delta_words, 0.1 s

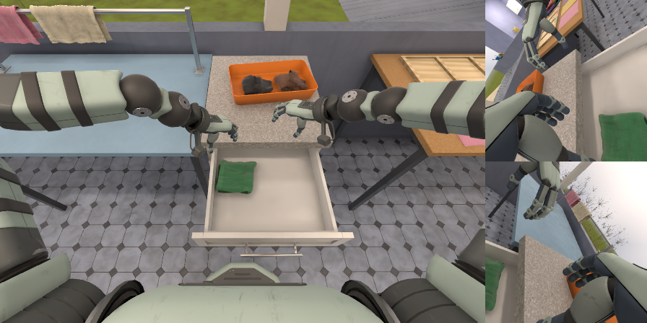R 129 457 417, -21 97 15, -77 -26 59, 66, tips 12 0 104, 18 78 105, 3 78 105, -11 79 102. L -57 463 356, -2 100 1, -81 -1 -59, 66, tips 12 0 105, 18 -78 106, 4 -79 105, -10 -79 102. Base. Head 0 57. Camera 1474, 0 84 54, 100 0 0

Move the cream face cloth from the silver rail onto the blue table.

R right 1 up 22 away 3 cw 8t500501500i500500500m500500500r500500500 L left 16 up 22 away 6 tipaway 1 ccw 7 tipright 3 close 1t500500500i500500500m500500500r500500500 B500500500
